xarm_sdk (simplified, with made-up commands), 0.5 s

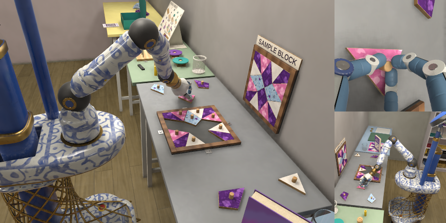R 584 239 33, 60 41 -69, 78 -52 36, 11, tips 0 -15 145, 9 5 144, -12 9 146. Base. Camera 166 -861 685, 23 81 -55, 97 -26 2
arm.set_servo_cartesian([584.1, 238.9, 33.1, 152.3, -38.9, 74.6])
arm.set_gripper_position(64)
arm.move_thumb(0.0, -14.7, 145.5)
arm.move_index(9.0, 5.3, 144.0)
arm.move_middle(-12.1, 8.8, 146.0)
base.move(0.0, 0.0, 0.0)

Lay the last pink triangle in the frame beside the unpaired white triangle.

arm.set_servo_cartesian([583.6, 222.7, 73.6, 152.3, -38.9, 73.3])
arm.set_gripper_position(0)
arm.move_thumb(0.0, -11.0, 144.1)
arm.move_index(6.8, 4.0, 142.8)
arm.move_middle(-7.7, 3.3, 143.1)
